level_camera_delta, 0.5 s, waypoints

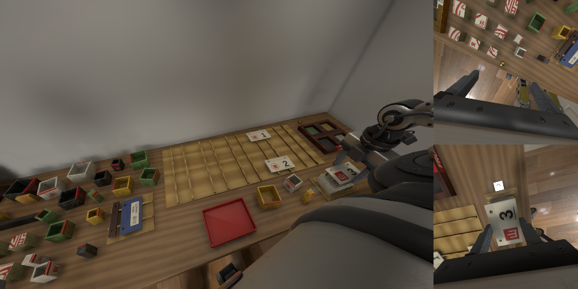R 407 403 285, 0 100 0, 31 0 -95, 57. L -401 332 -20, 0 100 0, 86 0 52, 110. Base. Head -31 45. Camera 485, 0 71 71, 100 0 0

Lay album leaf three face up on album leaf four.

R500508500500500500497 L501500499 B500500500
